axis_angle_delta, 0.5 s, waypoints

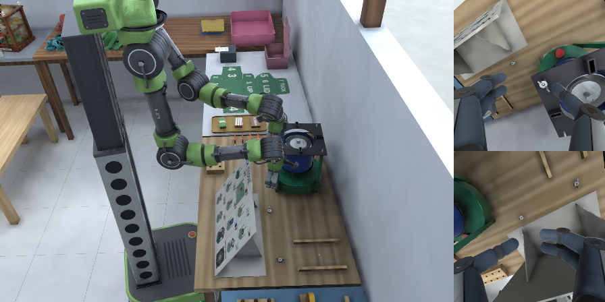R 474 -289 229, 0 0 -100, -57 -82 0, 30, tips 0 -24 130, 12 23 131, -12 23 131. L 520 -150 283, -4 -4 -100, 71 70 -6, 73, tips 0 45 146, 12 -45 146, -12 -44 147. Base. Camera 80 -1319 1327, 15 74 -65, 97 -23 -4

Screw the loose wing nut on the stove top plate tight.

right position: 0.0 0.0 0.0; gripper: 3.0; thumb: 0.0 0.0 0.0; index: 0.0 0.0 0.0; middle: 0.0 0.0 0.0
left position: -0.4 -0.2 0.0; rotation: -0.13 0.21 0.97 2.4; thumb: 0.0 0.0 0.0; index: 0.0 0.0 0.0; middle: 0.0 -0.1 0.1
base: 0.0 0.0 0.0
